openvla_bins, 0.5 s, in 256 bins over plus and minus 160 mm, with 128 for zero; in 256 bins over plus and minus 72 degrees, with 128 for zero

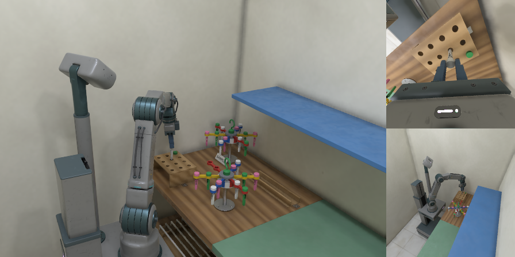R -101 75 1751, 8 91 41, -5 -41 91, 21. Base. Camera 934, 3 -91 -40

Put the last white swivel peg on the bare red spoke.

174 104 69 128 128 128 0 128 128 128
